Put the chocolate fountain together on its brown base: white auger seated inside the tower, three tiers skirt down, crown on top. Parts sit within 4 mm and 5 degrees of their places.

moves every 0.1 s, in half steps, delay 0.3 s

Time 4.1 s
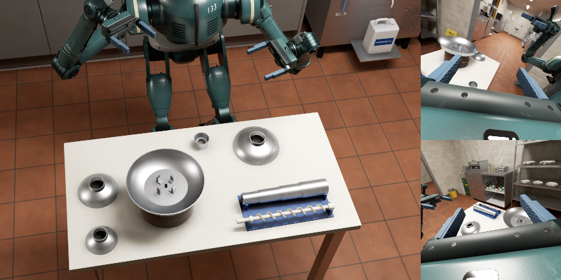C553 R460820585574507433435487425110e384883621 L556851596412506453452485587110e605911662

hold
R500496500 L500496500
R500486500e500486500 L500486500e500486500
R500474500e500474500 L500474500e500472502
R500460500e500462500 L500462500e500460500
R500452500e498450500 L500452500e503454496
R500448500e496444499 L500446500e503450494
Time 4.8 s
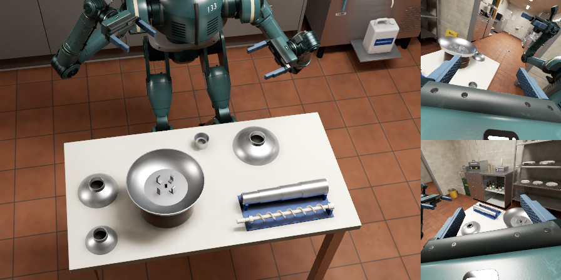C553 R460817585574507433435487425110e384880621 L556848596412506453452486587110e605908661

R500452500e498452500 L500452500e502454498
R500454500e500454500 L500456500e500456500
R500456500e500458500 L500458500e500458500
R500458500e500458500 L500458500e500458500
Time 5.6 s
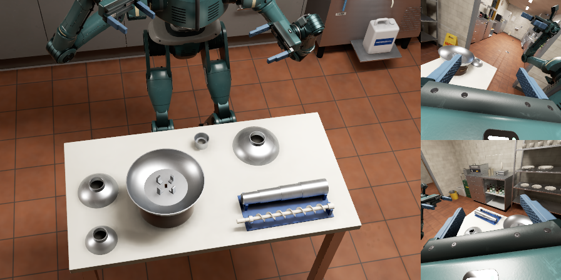C553 R460798585574507433435487425110e384860620 L556828596412506453452486587110e605889660

R500456500e500456500 L500456500e500458500
R500458500e500458500 L500458500e500458500
R500466500e504468501 L500466500e497464506
R500480500e506482501 L500480500e495474507
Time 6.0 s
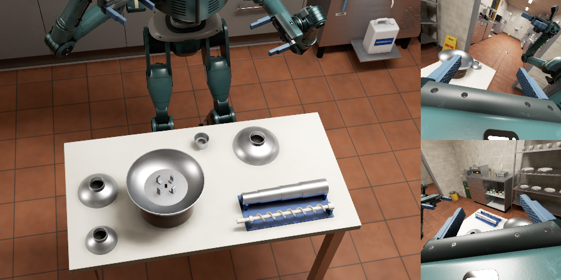C553 R460789585574507433435487425110e384851620 L556819596412506453452486587110e605880661

L500492500
hold
R500498500
hold
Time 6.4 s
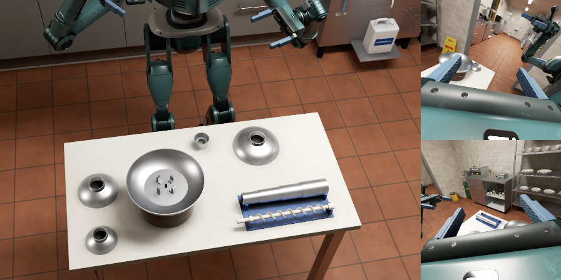C553 R460784585574507434435487425110e385847621 L556814596412506453452486587110e605875662

hold
B501499499
B508495494
B520488485
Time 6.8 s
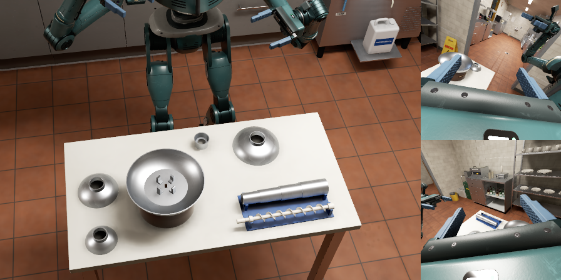C553 R460784585574507434435487425110e384847621 L556814596412506453452486587110e605875661

B532480476
B542473469
B548468464
B551466461
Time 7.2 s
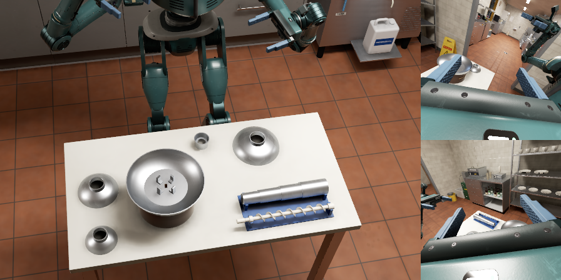C553 R453784579572507431432487428110e379847617 L549814586410506456456486588110e601875649

B551466461
B548469464
B541473469
B532479476
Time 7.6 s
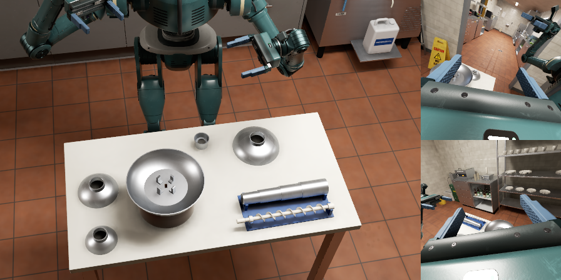C553 R431784560563507423424487436110e362847607 L527814557406506467466485593110e586875614

B520487484
B508495493
hold
hold
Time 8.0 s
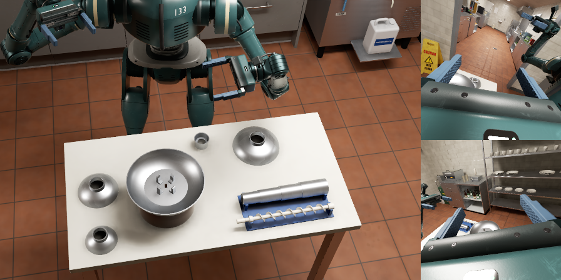C553 R415784549558507419420488442110e349847601 L510814539404507474473485595110e573875592

hold
hold
hold
hold
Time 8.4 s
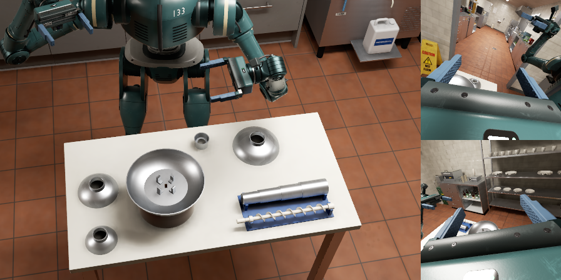C553 R415784550557507418419487442110e349847602 L511814539404506474473486595110e573875592

R504508480506496499500 L518524494500500496465
R510514459514490499500 L535548487501500488500
R515518450522482500500 L546566481504500478500
R513520450528478499500 L548570481503500468500
R513522449530476499500e516484460 L547570483502500462500
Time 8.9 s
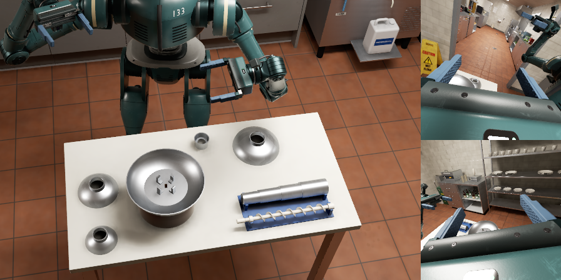C553 R415785547559509420421489440110e349846601 L513817538404509474473486595105e574875594

R513520449530476499500e523486452 L547568483504500459500
R513520449530476499500e527486449 L549568483504500459500
R513520449530478499500e529484449 L549566485504500459500
R513520449530478499500e533484449 L547566485504500459500
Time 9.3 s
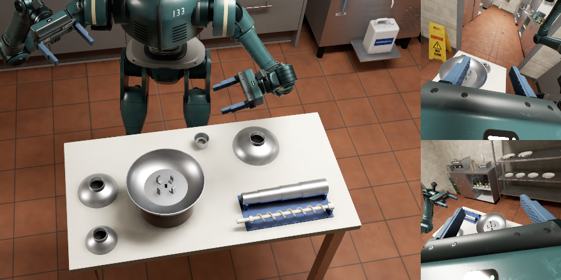C553 R419790536571524434431503427110e353842593 L523832534409532474470491595075e582871598

R511518451530476499500 L549566483504500461500
R511518451530476499500 L549564483504500461500
R511518451528480499500 L549564485504500459500
R510516455522486500500 L551564485502500460500
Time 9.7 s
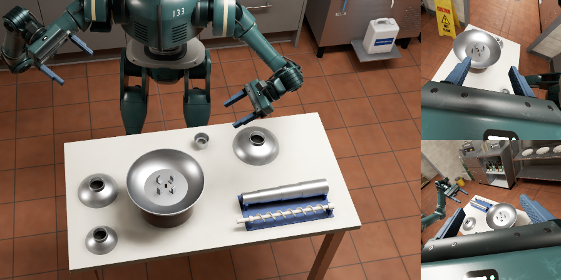C553 R421794525581536454445521420110e360839582 L533846531422558475468497595075e588865599

R508512461514490499500 L551562485502500462500e525466508
R504508476 L551562485504500461500e522466504
L553562485504500461500
L553560485502500460500
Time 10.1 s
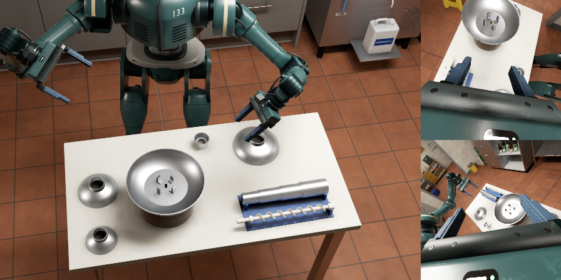C553 R424798515586543473456537418110e367834573 L543860527442578477468504595075e592859600

R500498500 L551560485502500460500
L551560485504500461500
L553560485504500461500
L553558485502500460500
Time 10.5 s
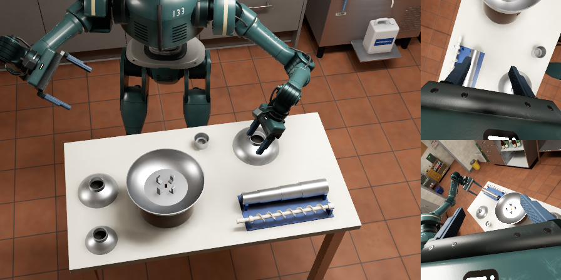C553 R424799513587543474457538418110e367834573 L554873524466592479470510595075e594855600

L551558485502500460500
L549560485504500461500
L549560485504500461500
L549564485502500462500
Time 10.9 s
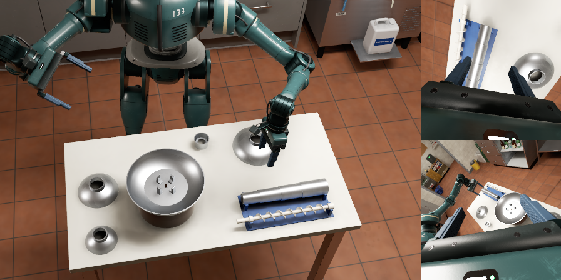C553 R424799513587543474457538418110e367834573 L566886521494598482474516595075e593854598

L549568483503500466500
L539562486502500478500
L525550490499500488500
L514528497
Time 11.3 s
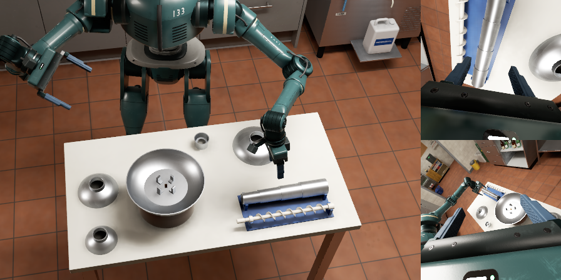C553 R424799513587543474457538418110e367834573 L576899517522596485479520596075e591857595

L504510500
hold
hold
L507516493
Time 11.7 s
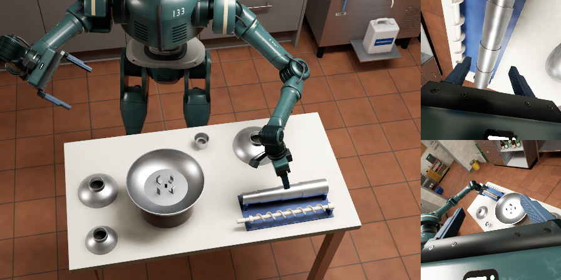C553 R424799513587543474457538418110e367834573 L581908516530594485480521596075e590858595

L517534486
L523552484502502500500e483520494
L523562484
L519560488
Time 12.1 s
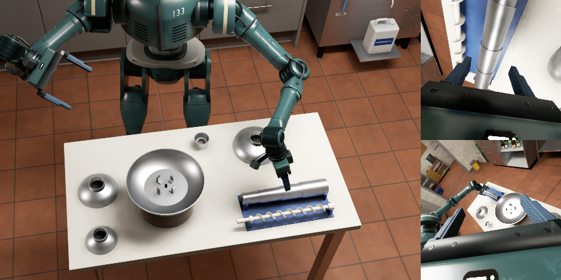C553 R424799513587543474457538418110e367834573 L583911514529594485480521596075e589859594

L515546492498500500488
L512534495
L510526497
L506516497
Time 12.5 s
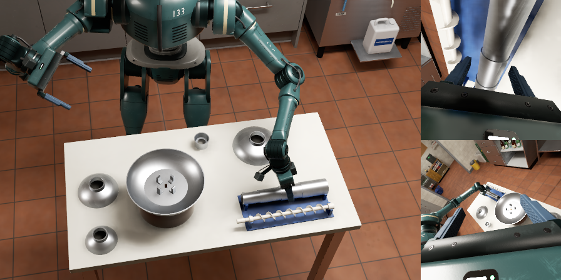C553 R424799513587543474457538418110e367834573 L587923511529595486481520596071e585863593

hold
hold
L498498500500500500460
L500500500500500500460
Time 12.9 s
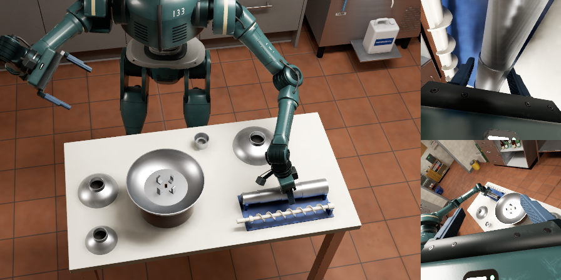C553 R424799513587543474457538418110e367834573 L588927511529594485481521596063e584864592

L500500500500500500460
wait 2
L500500500500500500460
L500500500500500500490
L500500500500500500490
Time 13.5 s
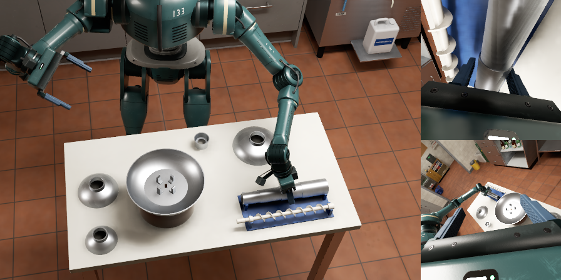C553 R424799513587543474457538418110e367834573 L588927511529594485481521596052e584864592

L500500500500500500490
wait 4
L500474500
L498444498500500502500
L483414496499500508500
L463402495498500516500
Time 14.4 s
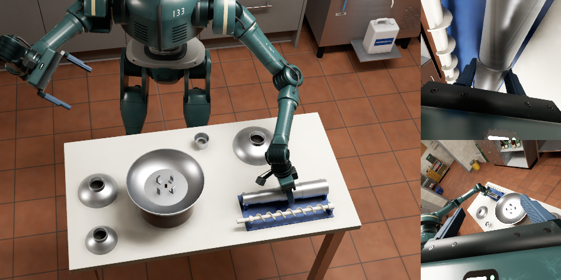C553 R424799513587543474457538418110e367834573 L588927511529595486481521596051e585863593

L447406495494500525500
L435418492493500533500e504492500
L427430493493500537500
L421434494493502537500
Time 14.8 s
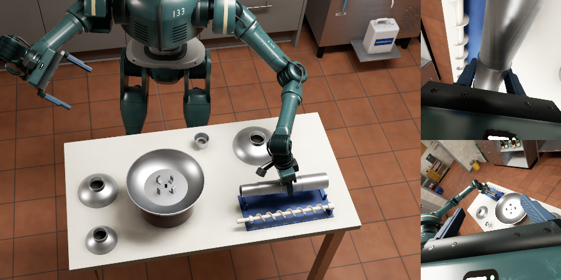C553 R424799513587543474457538418110e367834573 L583910510521597484479520596051e589858593

L419436492493502535500
L417438492493500535500
L415440492493500537500
L415442492493500537500
